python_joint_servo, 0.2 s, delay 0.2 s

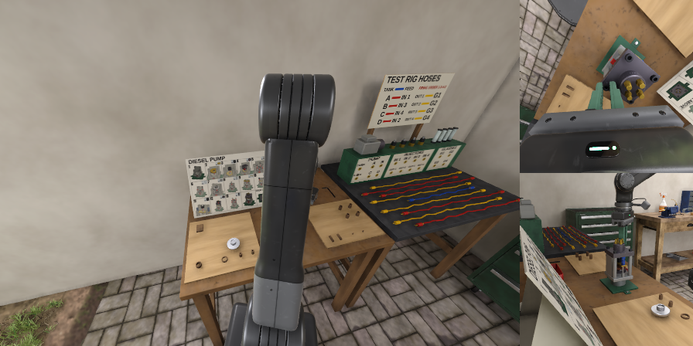R joints 2 25 98 0 57 -154, 472 -80 167, 0 0 -100, 46 89 0, 12. Torso joints 458. Base. Camera -80 11 700, 83 11 -55, 13 -99 0
arm.servo_j([0.034, 0.442, 1.703, -0.004, 0.997, -2.692])
arm.gripper.move(0.012)
torso.move(0.458)
base.move(0.000, 0.000, 0.000)

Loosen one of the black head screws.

arm.servo_j([0.035, 0.444, 1.705, -0.004, 0.994, -2.701])
arm.gripper.move(0.027)
